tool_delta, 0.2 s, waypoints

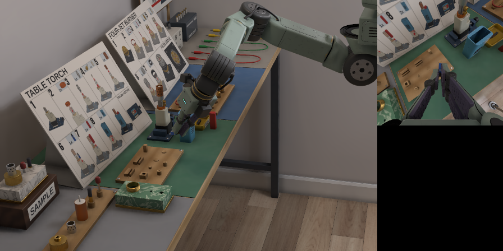R -72 772 1560, -46 82 34, 78 19 59, 4. Base. Camera 877, -3 44 90, 100 6 0

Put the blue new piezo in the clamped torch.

R517502489497487513496 B500500500
